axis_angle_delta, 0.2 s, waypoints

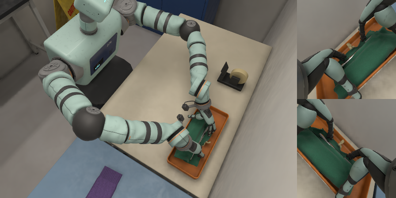R 640 -128 27, -20 14 -97, 97 13 -18, 81, tips -1 -21 96, 18 88 105, 3 89 105. L 638 -14 26, -17 -16 -97, -98 11 16, 81, tips 7 23 97, 19 -91 104, 4 -88 106. Base. Camera 654 -457 883, -28 44 -85, 85 52 -1

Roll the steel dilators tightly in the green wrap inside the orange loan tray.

right position: 0.0 0.0 -0.2; rotation: 0.03 0.97 -0.24 0.4; thumb: 0.0 -0.1 -0.1; index: 0.0 0.0 0.0; middle: 0.1 0.2 0.0
left position: 0.0 0.0 -0.3; rotation: 0.08 1.00 -0.03 0.7; thumb: 0.0 0.1 -0.1; index: 0.0 0.0 0.0; middle: 0.0 0.0 -0.1
base: 0.0 0.0 0.0
